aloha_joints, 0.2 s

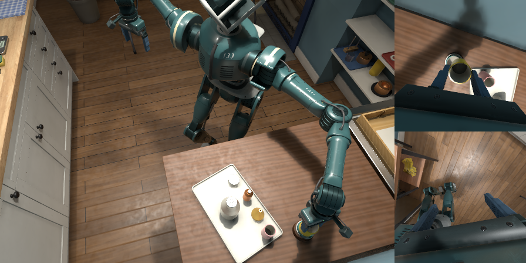R joints 15 119 21 122 -45 102 -141, 261 -324 1186, 0 0 -100, 0 -100 0, 110. L joints 104 74 -101 62 -95 86 -138, 460 639 999, 10 16 -98, 81 -58 -1, 50. Torso joints 385. Base. Camera 825 452 1918, -41 -33 -85, -60 80 -3
[1.819, 1.296, -1.767, 1.083, -1.661, 1.503, -2.411, 0.45, 0.264, 2.080, 0.367, 2.137, -0.787, 1.780, -2.460, 1.00, 0.385, 0.000, 0.000, 0.000]

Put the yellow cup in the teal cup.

[1.787, 1.341, -1.772, 1.113, -1.657, 1.469, -2.421, 0.36, 0.264, 2.080, 0.367, 2.137, -0.788, 1.781, -2.461, 1.00, 0.385, 0.000, 0.000, 0.000]
